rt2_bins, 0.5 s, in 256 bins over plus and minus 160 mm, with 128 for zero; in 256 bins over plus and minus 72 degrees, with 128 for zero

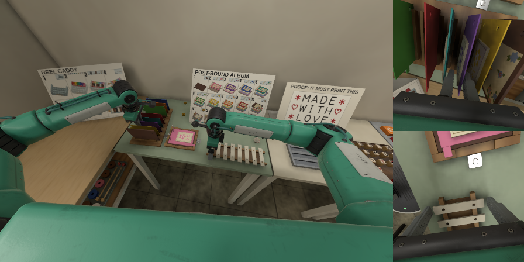R 497 -51 823, 1 0 -100, 99 -14 1, 110. L 588 333 890, 16 12 -98, -99 4 -15, 18. Camera 132 6 1391, 64 4 -77, 6 -100 0

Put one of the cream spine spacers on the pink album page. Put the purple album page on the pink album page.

0 128 128 128 128 128 128 37 128 128 128 128 128 128 255
